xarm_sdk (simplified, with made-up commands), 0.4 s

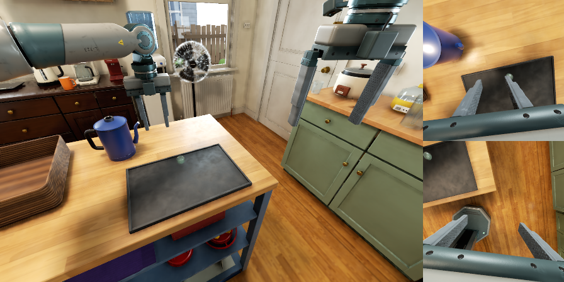R 449 -268 300, 0 0 -100, 0 -100 0, 128. L 667 160 174, 0 0 -100, 30 -95 0, 58. Base. Camera 143 -6 466, 81 -4 -58, -5 -100 0
right.set_servo_cartesian([448.8, -268.2, 299.7, -180.0, 0.2, 0.0])
right.set_gripper_position(850)
left.set_servo_cartesian([667.3, 160.2, 173.7, -179.8, -0.2, 17.3])
left.set_gripper_position(382)
base.move(0.0, 0.0, 0.0)

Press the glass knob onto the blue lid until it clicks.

right.set_servo_cartesian([448.8, -268.2, 299.6, -180.0, 0.1, 0.0])
left.set_servo_cartesian([647.9, 98.5, 94.3, -180.2, 0.0, 17.2])
base.move(0.0, -0.2, 0.0)
